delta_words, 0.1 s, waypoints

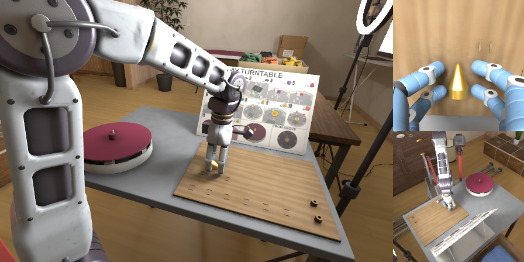R 81 380 492, 0 100 0, -25 0 -97, 34, tips 19 -25 147, 18 25 147, -18 25 146, -18 -25 146. Base. Camera 1168, 2 48 88, 100 -5 0

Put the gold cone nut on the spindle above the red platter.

R right 0 tipaway 0 close 7t500505500i500495500m500496500r500504500 B500500500
